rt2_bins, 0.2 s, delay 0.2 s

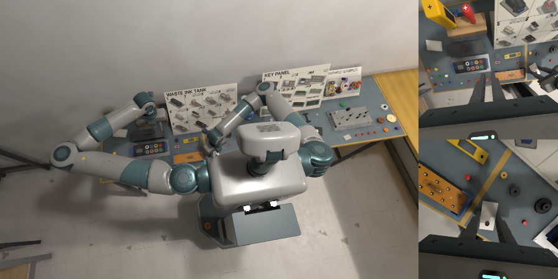R 323 85 15, 0 0 -100, 44 -90 0, 42. L 415 371 261, 0 0 -100, 0 -100 0, 16. Base. Camera -93 177 1265, 38 -5 -92, -16 -99 -1

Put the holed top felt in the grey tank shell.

0 130 122 154 128 128 117 190 128 128 128 128 128 128 224 128 128 128
